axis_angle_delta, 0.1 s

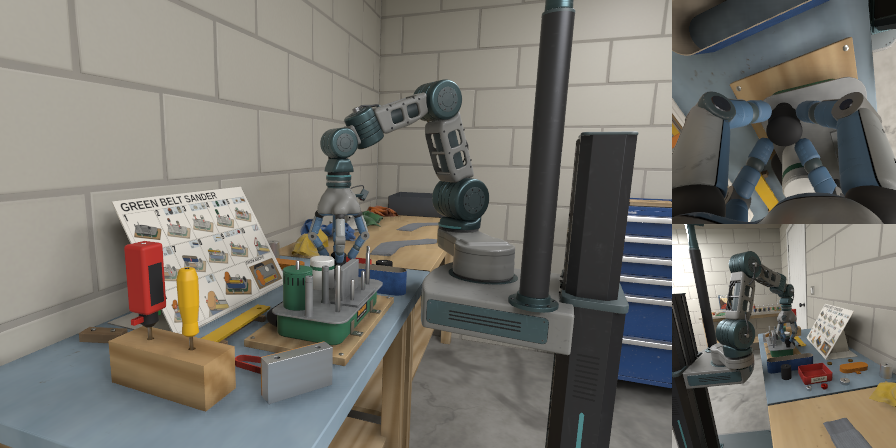R 374 139 126, -1 0 -100, -51 86 1, 43, tips 0 -31 157, 31 0 157, 0 31 157, -31 0 158. Base. Camera -93 1059 370, 45 -88 -17, -89 -46 1

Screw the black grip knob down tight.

position: 0.0 0.0 0.0; rotation: 0.01 -0.01 1.00 26.0; gripper: 3.9; thumb: 0.0 0.4 0.0; index: -0.4 0.0 0.0; middle: 0.0 -0.4 0.0; ring: 0.6 0.0 -0.1
base: 0.0 0.0 0.0
